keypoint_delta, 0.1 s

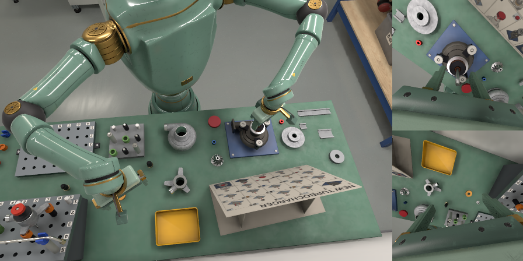R -191 729 136, 0 100 0, -82 0 -58, 110. L 257 858 429, -1 100 1, -81 0 -59, 56. Base. Camera 1014, 1 91 42, 100 -1 0

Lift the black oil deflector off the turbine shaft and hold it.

R500500500 L499518501501501499501501500 B500500500
